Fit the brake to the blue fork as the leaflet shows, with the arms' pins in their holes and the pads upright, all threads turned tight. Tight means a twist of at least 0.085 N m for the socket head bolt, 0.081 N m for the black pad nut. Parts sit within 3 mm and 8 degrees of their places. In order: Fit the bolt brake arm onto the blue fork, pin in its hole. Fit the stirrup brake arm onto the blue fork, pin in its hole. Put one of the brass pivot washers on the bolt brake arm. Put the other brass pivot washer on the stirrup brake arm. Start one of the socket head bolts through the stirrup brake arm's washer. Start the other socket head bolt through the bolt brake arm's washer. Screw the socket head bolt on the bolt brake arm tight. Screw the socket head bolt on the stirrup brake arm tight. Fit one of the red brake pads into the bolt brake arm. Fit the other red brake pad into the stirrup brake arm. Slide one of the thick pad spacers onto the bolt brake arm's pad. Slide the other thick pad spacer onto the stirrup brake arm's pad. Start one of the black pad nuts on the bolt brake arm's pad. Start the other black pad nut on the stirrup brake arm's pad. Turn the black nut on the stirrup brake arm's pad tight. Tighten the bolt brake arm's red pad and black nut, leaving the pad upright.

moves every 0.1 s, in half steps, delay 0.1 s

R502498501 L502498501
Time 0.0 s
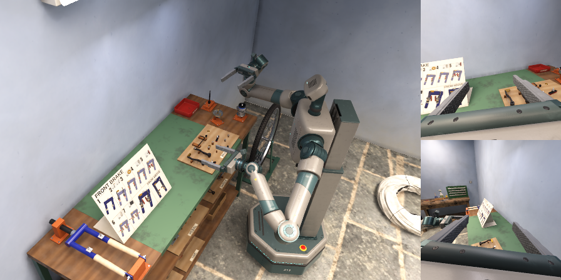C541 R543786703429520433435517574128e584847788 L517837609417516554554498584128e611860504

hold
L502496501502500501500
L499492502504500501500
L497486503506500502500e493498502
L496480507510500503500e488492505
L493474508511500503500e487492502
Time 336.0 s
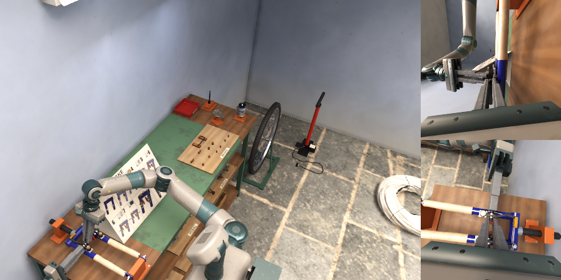C541 R383864485485594470411500545011e464823547 L379866477545500589505600497009e404895359

hold
hold
hold
L505498506501500502510
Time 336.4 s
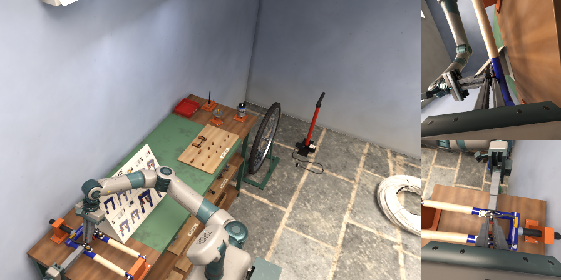C541 R383864485485594470411500545011e464823547 L379866477545500589486599507009e405897360

hold
hold
L505500506
L505500506497500495500
L505500506479500460500e490486491
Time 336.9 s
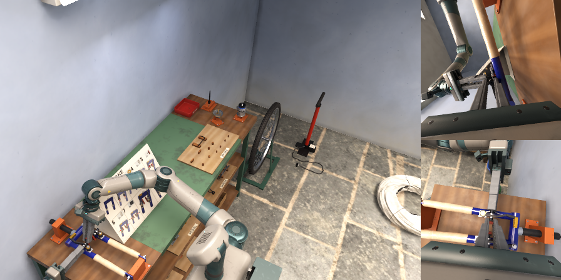C541 R383864485485594470411500545011e464823547 L379866477545500589485599508019e405897361

L507500506460500419500
L505500504444500389500
L506500502439500377500
L508502500438502375500
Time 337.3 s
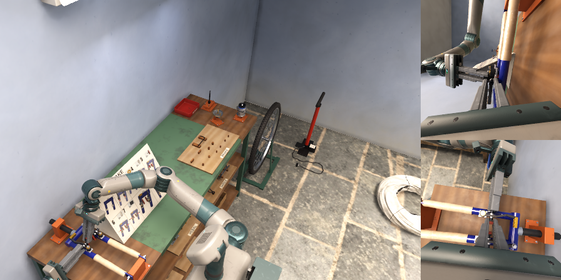C541 R383864485485594470411500545011e464823547 L379865478545500589531594485018e403893358

L510504501436502374500
L508502502436502374500e478456475
L506500502436502374500e478452477
L506496502438502375500
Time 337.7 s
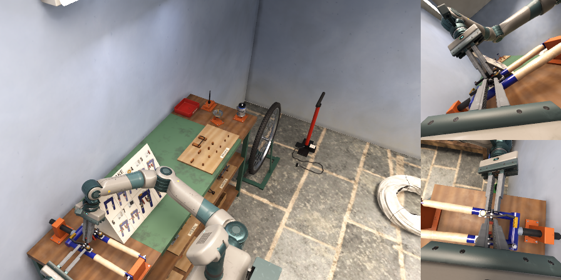C541 R383864485485594470411500545011e464823547 L379866478545500589583537458019e400887352

L504496501438500375500
L503496503437500377500
L503496503437500377500
L503498503435500376500
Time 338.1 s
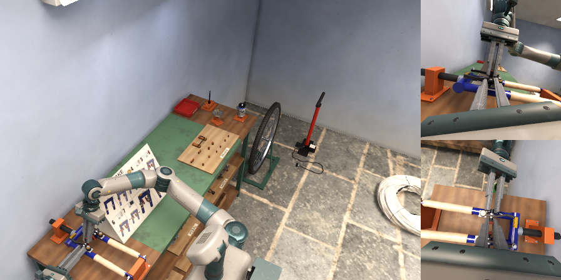C541 R383864485485594470411500545011e464823547 L380866478546500589580456459019e397879348

L504500501436500374500e481446486
L504504499436500374500
L507506498436502374500
L505506497435502376500
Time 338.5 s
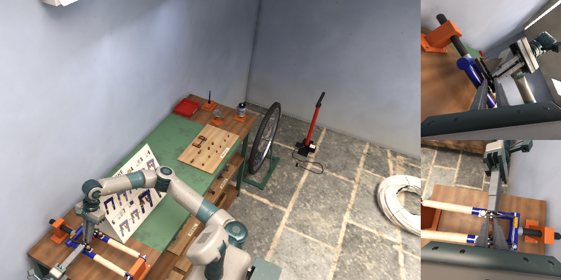C541 R383864485485594470411500545011e464823547 L379865478545499589524404487018e394871345

L505504497435502376500
L505500497435502376500
L507504498437502383500
L509506497455504415500
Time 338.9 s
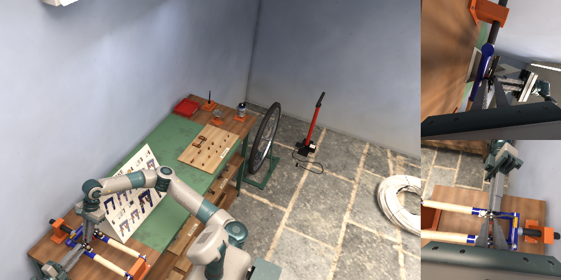C541 R383863485484594469411500545011e464823547 L379865478544499590452415522018e391863344

L507504498473502456482
L507504498
hold
L502498499499502502500
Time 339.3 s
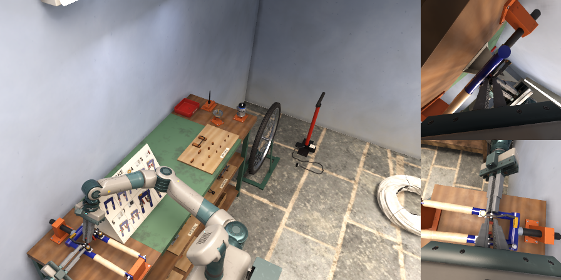C541 R383864485485594470411500545011e464823547 L380866478545500589431436534010e391859343

L502498501504502507500
L502498501521502542500
L502498501540500583500
L504498499556500613500e510544507
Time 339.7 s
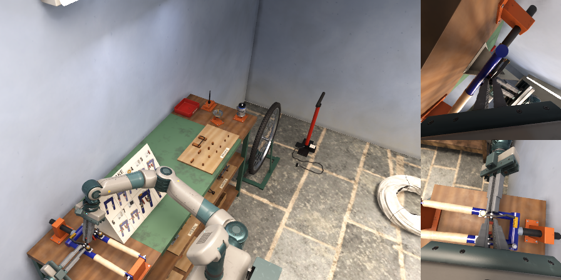C541 R383864485484594470411500545011e464823547 L379866478546500589440426531010e391859343

L504498499563500623500
L504500501564500626500
L504500501566500628500
L504498501562500625500e513550519
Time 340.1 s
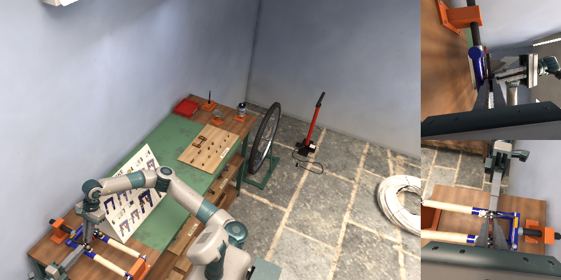C541 R383864485485594470411500545011e464823547 L380866478545500589507400497010e393867344

L504498501563500623500
L502498501563500623500
L502498501565500624500e516550524
L504498501564500626500
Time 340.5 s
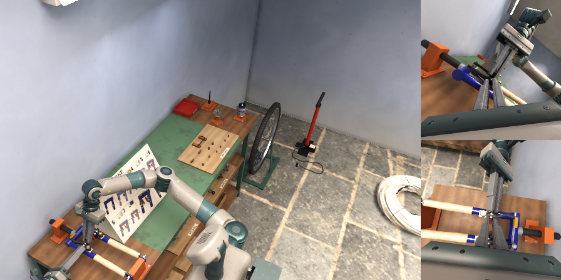C541 R383864485485594470411500545011e464823547 L380866478545500589570438464010e395875347

L504498501564500626500
L504498501562500625500
L504498501563500623500
L504504501562500627500
